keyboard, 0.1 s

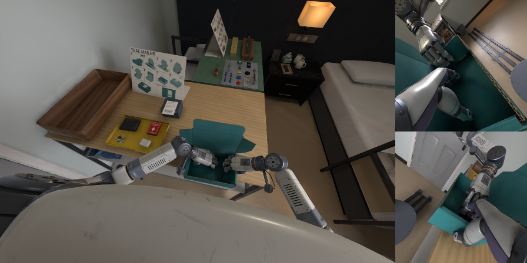R 174 684 201, -15 99 4, -96 -16 23, 36, tips 16 24 124, 21 74 125, 4 76 125, -12 74 122, -27 74 109. L 34 707 243, 3 100 9, -98 1 18, 88, tips 15 6 125, 21 -98 125, 4 -97 125, -13 -99 122, -27 -98 106. Base. Head 11 57. Camera 1603, 0 84 54, 100 0 0

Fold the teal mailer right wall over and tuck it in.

R> d1 f2 w1 l2 x24 thumb 0 4 -1 index 0 -4 -1 middle 0 -3 0 little 0 -2 0 L> z2
